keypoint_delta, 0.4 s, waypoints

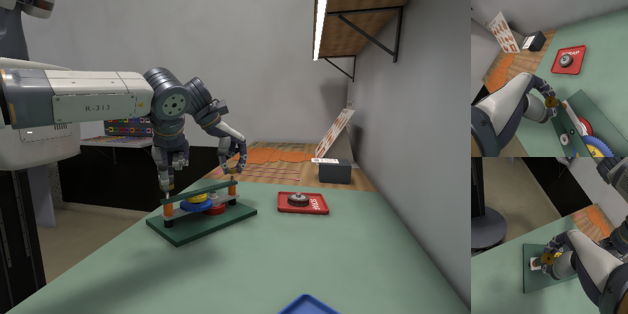R -159 180 572, 0 100 0, -20 0 98, 22, tips 15 29 124, 24 65 125, 6 68 125, -10 43 56, -22 41 51. L -10 179 706, 0 100 0, -81 0 -59, 22, tips 15 -28 124, 24 -64 126, 6 -67 125, -10 -42 56, -22 -42 51. Base. Camera 1121, 0 20 98, 100 0 0

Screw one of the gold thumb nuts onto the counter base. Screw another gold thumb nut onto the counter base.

R499508499497499514503499485t501517495i498491497m500491497r500499500l500500500 L500509500512501509488500491t502483495i499509497m500509497r500500500l500500500
